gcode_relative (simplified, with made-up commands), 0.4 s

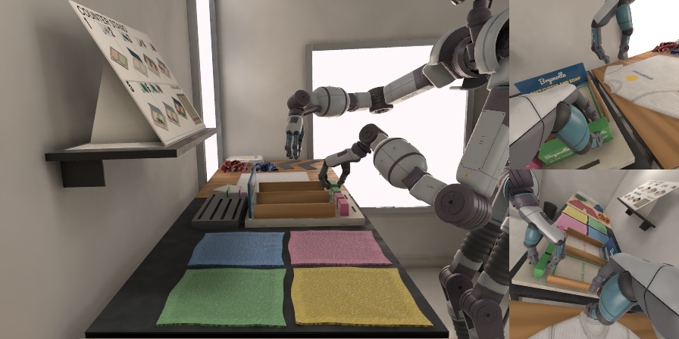R 664 -317 178, 0 0 -100, 34 94 0, 25, tips 21 35 153, 30 81 155, 6 81 155. L 523 -186 74, 10 -31 -95, -99 0 -11, 22, tips 22 -36 153, 30 -78 155, 5 -78 154. Base. Camera 724 1413 434, 7 -98 -18, -100 -6 -4

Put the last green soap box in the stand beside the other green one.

T2 G91 G1 X-0.5 Y0.4 Z-7.9 A0.0 B0.0 C0.0 S7.1
